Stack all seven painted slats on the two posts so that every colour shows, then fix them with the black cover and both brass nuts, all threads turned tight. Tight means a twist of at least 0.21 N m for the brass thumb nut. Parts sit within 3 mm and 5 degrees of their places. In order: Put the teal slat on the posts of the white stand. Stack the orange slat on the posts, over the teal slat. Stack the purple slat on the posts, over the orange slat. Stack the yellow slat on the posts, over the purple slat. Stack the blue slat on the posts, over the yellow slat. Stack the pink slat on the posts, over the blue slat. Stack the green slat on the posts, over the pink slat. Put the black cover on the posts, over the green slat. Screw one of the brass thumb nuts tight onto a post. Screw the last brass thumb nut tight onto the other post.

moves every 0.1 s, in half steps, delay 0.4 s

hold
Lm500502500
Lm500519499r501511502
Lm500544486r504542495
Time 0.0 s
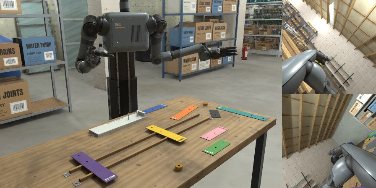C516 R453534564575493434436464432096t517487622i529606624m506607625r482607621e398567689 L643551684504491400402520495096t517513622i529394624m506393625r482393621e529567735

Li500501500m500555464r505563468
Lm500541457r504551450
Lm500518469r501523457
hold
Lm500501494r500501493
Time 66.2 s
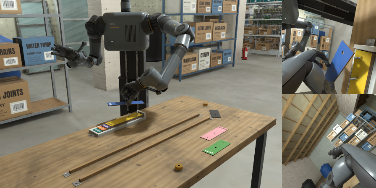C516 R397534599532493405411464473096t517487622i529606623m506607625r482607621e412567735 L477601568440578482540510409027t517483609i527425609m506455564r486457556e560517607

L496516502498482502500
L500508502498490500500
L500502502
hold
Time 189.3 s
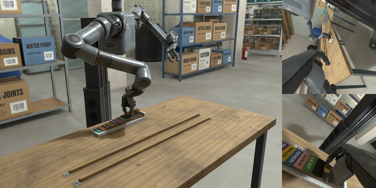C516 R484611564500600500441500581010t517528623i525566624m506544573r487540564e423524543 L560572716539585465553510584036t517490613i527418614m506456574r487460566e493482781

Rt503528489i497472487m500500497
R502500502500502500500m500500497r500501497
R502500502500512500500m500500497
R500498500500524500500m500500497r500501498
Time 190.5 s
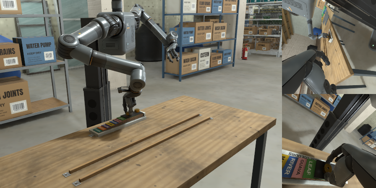C516 R483611563500600500469500595007t512530622i525564624m506544564r487542557e417524546 L560572716540585465553510584036t517490613i527418614m506456574r487460566e493482781

R502500500498532500500
R502500500498530498500
R504498500500522498500t515527489
R504498500
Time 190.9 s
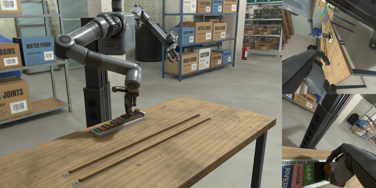C516 R484611563500600500492500600007t511531622i525563624m506545563r486543556e412525550 L560572716540585465553510584036t517490613i527418614m506456574r487460566e493482781

hold
hold
R502498500t509514496i499486495
R500498500t499500500i500499500
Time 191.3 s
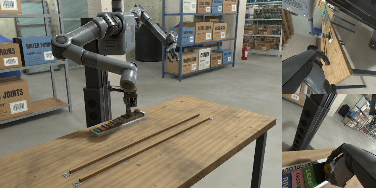C516 R483611563500600500509500600007t509531622i525563623m506545563r486543556e407525554 L560572716540585465553510584036t517490613i527418614m506456574r487460566e493482781

R500498500t500499500i500501500
R500498500t501499500i500502500
R500496500t501499500i500502500
R500496500t501498500i500502500
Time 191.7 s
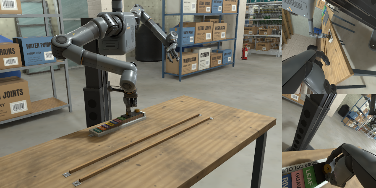C516 R483611563500600500509500600007t509530622i525563624m506545563r486543556e407525555 L560572716540585465553510584036t517490613i527418614m506456574r487460566e493482781

R500492500t504489501i501510501m500499504r500499504
R498488500t506487501i501512501m500499507r500498506
R498480500t506490501i501509501m500498507r500498507
R500472500t504496501i500502500m500500506r500499505
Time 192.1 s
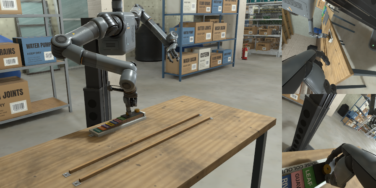C516 R484610563500600500510500599011t509528622i525566624m506545563r486543556e407525555 L561572716539585465553510584036t517490613i527418614m506456574r487460566e493482781

R502460500m500501505r500500504
R500446500
R496428502r500500502e478506526
R486418499t501500500e470528546
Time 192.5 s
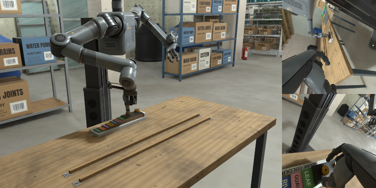C516 R483607563501600500511500599028t515516623i526578625m506543570r487540563e406524555 L561572716539585465553510584036t517490613i527418614m506456574r487460566e493482781

R464422497e463532561
R444434494e461520567
R438454493e463500559
R446470494
